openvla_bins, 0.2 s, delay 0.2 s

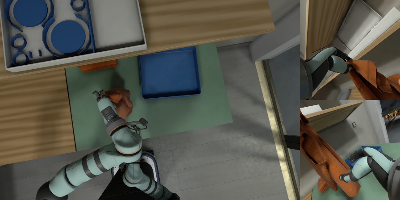R -106 143 945, -60 -73 35, 79 -61 7, 50, tips 12 8 104, 17 71 105, 3 71 105. L -159 -16 679, -37 -43 82, 44 70 57, 0, tips 13 -41 102, 18 -48 106, 3 -45 103. Base. Camera 1244, 0 -11 -99

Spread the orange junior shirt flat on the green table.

128 128 128 128 128 128 159 128 128 128 128 128 128 128 128 128 128 128 128 128 128 128 0 128 128 128 128 128 128 128 128 128 128 128 128
